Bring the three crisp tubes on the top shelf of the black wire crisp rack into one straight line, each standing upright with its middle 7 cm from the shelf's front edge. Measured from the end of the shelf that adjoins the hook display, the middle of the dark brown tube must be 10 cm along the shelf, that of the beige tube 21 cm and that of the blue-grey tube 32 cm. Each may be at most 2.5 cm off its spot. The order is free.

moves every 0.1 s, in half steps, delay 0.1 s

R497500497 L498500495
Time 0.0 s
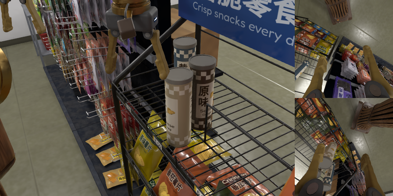C533 R490569376499600501405499530100e427470363 L408566442499600500405499530100e345479405

R511500505501502498500
R527502519503502497500 L500498496
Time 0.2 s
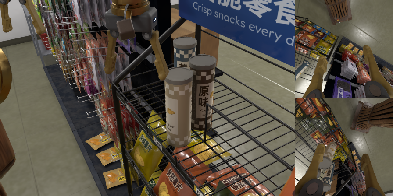C533 R490569376499600501405499530100e427470363 L408566442499600500405499530100e345479405

R550506540508504497500
R568510557513506495500
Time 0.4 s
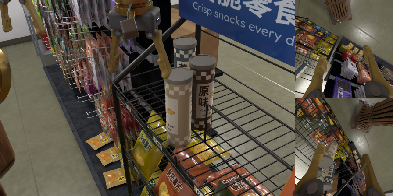C533 R492570378500600502405499531100e429470364 L408566442499600500405500530100e345479405

R582512570516508494500
R587514574519510493500e583542555
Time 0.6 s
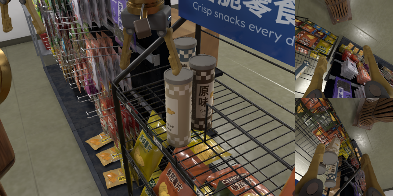C533 R499571384501600505406499533100e434471365 L408566442499600500405500530100e345479405

R590514578519510491500
R590514578520510489500
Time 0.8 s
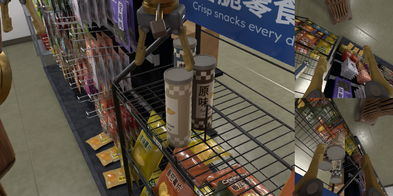C533 R506572391503599510407499536100e441472367 L408566442499600500405499530100e345479405

R585512574519510491500
R579510569517510492500
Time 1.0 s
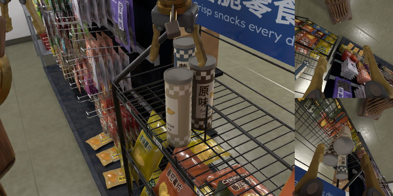C533 R514573398506599516408500538100e447475369 L408566442500600500405500530100e345479405

R565508556514508493500
R551506543511506494500
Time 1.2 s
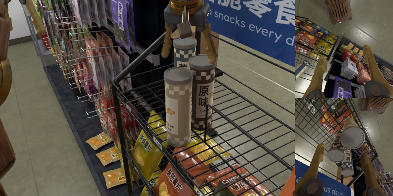C533 R523575405509597520409500541100e455479371 L408566442499600500405499530100e345479405

R532502526
R517498512
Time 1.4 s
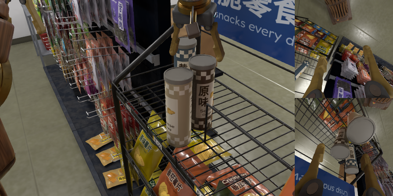C533 R526575408510597522409500542100e457480372 L408566442499600500405499530100e345479405

hold
hold
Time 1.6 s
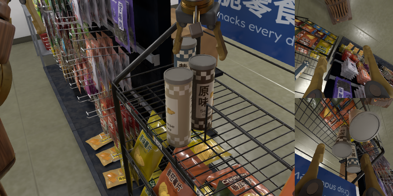C533 R527575409510597523410499543100e458481372 L408566442499600500405499530100e345479405

R500498496
hold
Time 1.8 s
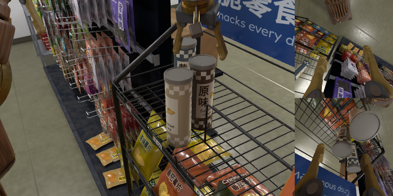C533 R527575409511597523410500543100e458481372 L408566442499600500405499530100e345479405

hold
hold
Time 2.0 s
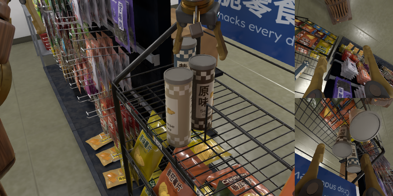C533 R527575409511597523410500543100e458481372 L408566442499600500405499530100e345479405

R498496490e503526532
hold
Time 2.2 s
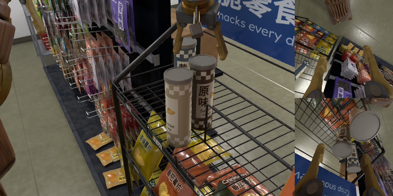C533 R527575409511597523410500543100e458481372 L408566442499600500405499530100e345479405

hold
hold
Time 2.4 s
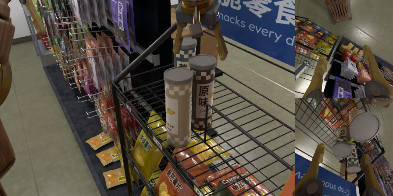C533 R527575408511597523410500543100e458481372 L408566442499600500405499530100e345479405

hold
R502518501
